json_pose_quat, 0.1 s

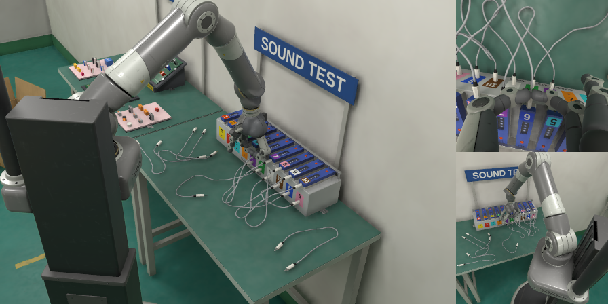R 461 -422 915, -2 -10 -99, 71 70 -8, 0, tips 0 -14 158, 30 101 173, 0 8 160, -30 100 174. Base. Camera -973 -443 1912, 82 7 -57, 9 -100 1
{"arm": {"position": [0.461, -0.422, 0.915], "rotation": [0.010, 0.386, 0.921, -0.050], "gripper": 0.000, "thumb": [0.000, -0.014, 0.158], "index": [0.030, 0.101, 0.173], "middle": [0.000, 0.008, 0.160], "ring": [-0.030, 0.100, 0.174]}, "base": [0.000, 0.000, 0.000]}

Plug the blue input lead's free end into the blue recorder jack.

{"arm": {"position": [0.467, -0.428, 0.917], "rotation": [0.014, 0.383, 0.922, -0.052], "thumb": [0.000, -0.011, 0.156], "middle": [0.000, 0.003, 0.157]}}
